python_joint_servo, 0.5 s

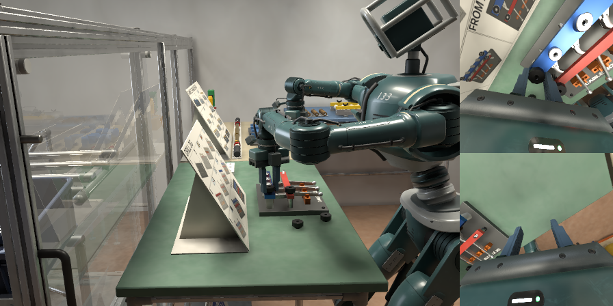R joints 100 96 -90 128 -85 98 57, 301 -400 135, 0 -1 -100, -42 -91 1, 56. L joints 86 14 -87 95 86 -92 -165, 426 -4 81, 0 0 -100, -91 -42 0, 30. Torso joints 375. Base. Camera 506 1224 493, 3 -97 -24, -100 -2 -4
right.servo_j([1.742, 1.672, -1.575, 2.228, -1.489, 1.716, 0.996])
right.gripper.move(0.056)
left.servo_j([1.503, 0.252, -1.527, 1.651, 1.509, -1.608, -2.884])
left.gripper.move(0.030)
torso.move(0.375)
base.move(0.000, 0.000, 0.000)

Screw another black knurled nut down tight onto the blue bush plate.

left.servo_j([1.502, 0.253, -1.527, 1.651, 1.509, -1.608, -2.880])
left.gripper.move(0.045)
